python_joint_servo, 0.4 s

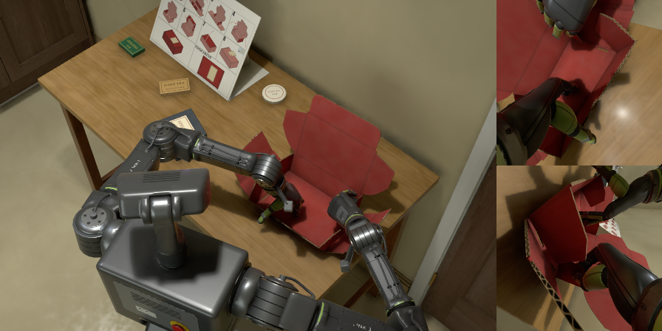R joints 24 76 -35 125 58 -30 -45, 477 -269 64, 76 -15 -63, 20 98 1, 0, tips 17 42 123, 22 53 126, 5 52 124, -11 41 118, -28 50 110. L joints 83 6 -88 96 69 -81 52, 390 -94 35, -25 22 -94, -73 60 33, 96, tips 15 12 123, 21 -106 124, 4 -107 124, -12 -107 121, -28 -105 102. Torso joints 325. Base. Camera -481 -414 1497, 54 26 -80, 41 -91 -1
right.servo_j([0.417, 1.335, -0.617, 2.179, 1.012, -0.517, -0.793])
right.gripper.move(0.000)
right.move_thumb(0.017, 0.042, 0.123)
right.move_index(0.022, 0.053, 0.126)
right.move_middle(0.005, 0.052, 0.124)
right.move_ring(-0.011, 0.041, 0.118)
right.move_little(-0.028, 0.050, 0.110)
left.servo_j([1.454, 0.101, -1.541, 1.682, 1.209, -1.415, 0.903])
left.gripper.move(0.096)
left.move_thumb(0.015, 0.012, 0.123)
left.move_index(0.021, -0.106, 0.124)
left.move_middle(0.004, -0.107, 0.124)
left.move_ring(-0.012, -0.107, 0.121)
left.move_little(-0.028, -0.105, 0.102)
torso.move(0.325)
base.move(0.000, 0.000, 0.000)

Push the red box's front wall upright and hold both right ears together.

right.servo_j([0.417, 1.328, -0.630, 2.173, 1.039, -0.524, -0.799])
right.move_thumb(0.022, 0.080, 0.099)
right.move_index(0.018, 0.027, 0.112)
right.move_middle(0.005, 0.042, 0.118)
right.move_ring(-0.012, 0.045, 0.119)
left.servo_j([1.435, 0.108, -1.541, 1.589, 1.324, -1.394, 0.545])
left.move_thumb(0.016, 0.011, 0.123)
left.move_middle(0.003, -0.122, 0.123)
left.move_ring(-0.013, -0.106, 0.121)
